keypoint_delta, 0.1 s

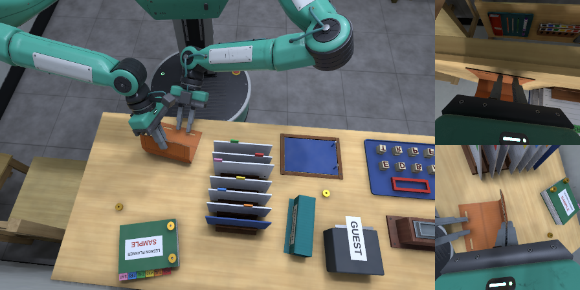R -166 685 316, 26 86 -44, -26 -38 -89, 2. L -122 750 404, -21 61 -76, 96 0 -27, 22. Base. Camera 768, -2 91 41, 100 2 0

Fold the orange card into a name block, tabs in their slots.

R501520503490486466493485476 L501509497501507505501507505 B500500500
